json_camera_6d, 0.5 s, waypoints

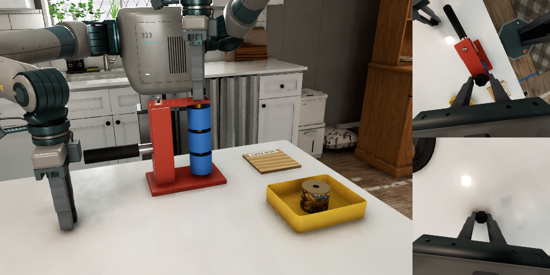R -279 160 648, 2 93 36, -25 -34 91, 32. L -17 -107 750, 3 94 35, 4 -35 93, 46. Base. Camera 388, -2 -94 -35
{"right": {"position": [-0.279, 0.160, 0.648], "rotation": [-0.967, 0.109, -0.229, -0.253, -0.339, 0.906], "gripper": 0.032}, "left": {"position": [-0.017, -0.107, 0.750], "rotation": [-0.999, 0.011, 0.043, 0.036, -0.354, 0.934], "gripper": 0.046}, "base": [0.000, 0.000, 0.000]}

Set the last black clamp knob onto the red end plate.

{"right": {"position": [-0.279, 0.160, 0.648], "rotation": [-0.967, 0.108, -0.230, -0.253, -0.338, 0.906], "gripper": 0.022}, "left": {"position": [-0.017, -0.107, 0.749], "rotation": [-0.999, 0.015, 0.031, 0.024, -0.355, 0.934], "gripper": 0.006}, "base": [0.000, 0.000, 0.000]}
